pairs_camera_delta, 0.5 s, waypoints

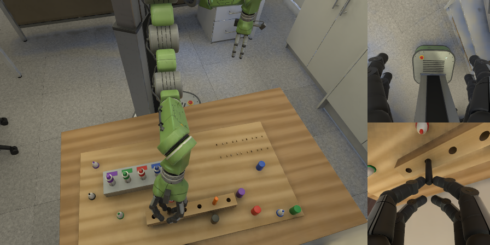R -48 267 687, -13 85 52, 97 22 -12, 10, tips 18 -12 147, 18 14 147, -18 11 147, -18 -11 147. L 276 -381 1154, -2 55 84, -26 81 -53, 126, tips 18 74 147, 18 -74 147, -18 -74 147, -18 74 147. Base. Camera 831, 2 -55 -84

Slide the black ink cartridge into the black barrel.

R: position x=+1 y=-26 z=-36 grip=-10 thumb thumb_x=+0 thumb_y=+12 thumb_z=-6 index index_x=+0 index_y=-17 index_z=-8 middle middle_x=+0 middle_y=-15 middle_z=-8 ring ring_x=+0 ring_y=+16 ring_z=-8 | L: position x=+0 y=+1 z=+0 rotation rx=-0.1 ry=+0.1 rz=+0.0 | base forward=+0 left=+0 turn_left=+0.0
